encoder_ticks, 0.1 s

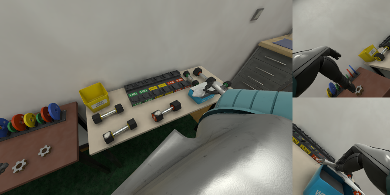R joints -26 24 70 76 112 -54 -83, 209 -692 117, 62 -17 -77, 74 -21 64, 0, tips 14 38 125, 21 47 125, 3 46 125. L joints -22 59 -3 119 -2 11 50, 421 261 186, 61 -43 -67, -55 38 -74, 96, tips 15 12 123, 21 -106 124, 4 -106 125. Torso joints 367. Base. Head -43 49. Camera 106 -53 621, 48 -45 -75, -68 -73 0
1751,2320,2843,2915,3324,1437,1108,0,14,38,125,21,47,125,3,46,125,1799,2719,2013,3401,2025,2173,2620,96,15,12,123,21,-106,124,4,-106,125,367,0,0,2048,1558,2603

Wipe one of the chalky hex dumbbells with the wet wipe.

1790,2302,2864,2850,3357,1390,1014,0,18,65,114,19,32,117,5,39,121,1799,2719,2013,3401,2025,2174,2620,96,15,12,123,21,-106,124,4,-106,125,367,0,0,2048,1558,2603
